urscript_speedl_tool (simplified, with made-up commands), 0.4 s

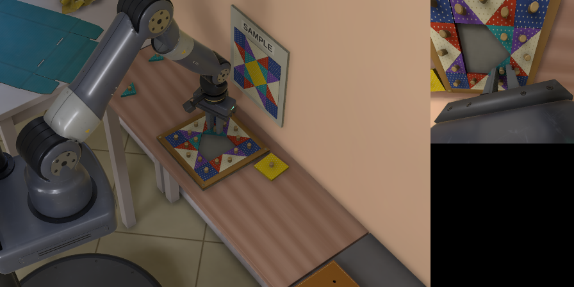R -16 1468 1332, 1 100 0, -83 0 56, 19. Base. Camera 1496, -1 76 65, 100 1 0

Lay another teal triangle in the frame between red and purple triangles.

speedl(in_tool([0.001, 0.034, -0.061, 0.00, 0.00, 0.02]), a=5)
rq_move(210)
set_base([0.000, 0.000, 0.000])
